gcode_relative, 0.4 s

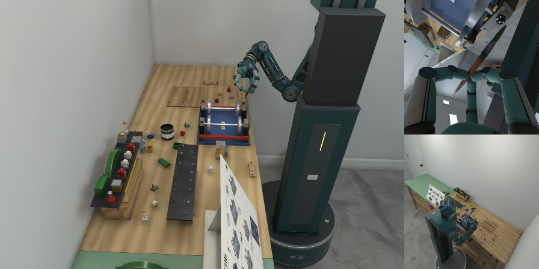R -13 316 173, -82 -8 -56, 10 -99 -1, 5, tips 0 -17 136, 7 4 137, -6 4 137. Base. Camera -1317 496 854, 81 2 -58, 3 -100 1

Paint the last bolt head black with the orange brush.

G91 G1 X-45.8 Y0.9 Z3.9 A0.7 B0.0 C0.0 S0.0
